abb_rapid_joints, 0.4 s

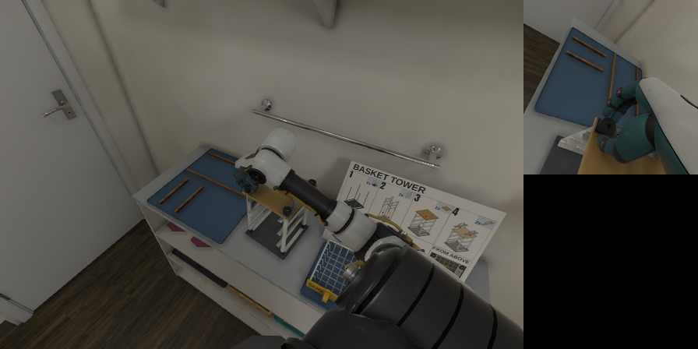R joints 5 44 116 38 -79 16, 457 -382 253, -1 -1 -100, 100 4 -1, 24, tips 14 28 124, 23 68 125, 6 66 125, -10 42 56, -22 42 51. Torso joints 459. Base. Head -43 43. Camera 51 -62 786, 53 -50 -68, -68 -73 0
MoveAbsJ [5.3,44.0,116.2,38.0,-78.5,15.7], vmax, fine, tool0;
g_MoveTo 24.3;
Set_thumb [13.8,27.5,124.0];
Set_index [23.4,67.6,124.6];
Set_middle [6.5,66.0,124.8];
Set_ring [-10.0,42.0,56.0];
Set_little [-22.0,41.9,50.9];
Set_torso [458.9];
Set_base [0.0,0.0,0.0];
Set_head [-43.0,43.0];

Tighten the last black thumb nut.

MoveAbsJ [14.1,50.6,102.6,74.8,-81.2,-34.2], vmax, fine, tool0;
g_MoveTo 19.8;
Set_thumb [14.8,30.7,124.9];
Set_index [23.4,67.0,125.7];
Set_middle [6.4,62.7,125.9];
Set_ring [-10.0,40.0,65.5];
Set_little [-21.0,38.9,59.3];
Set_base [-0.2,-0.1,0.0];
Set_head [-42.9,42.8];
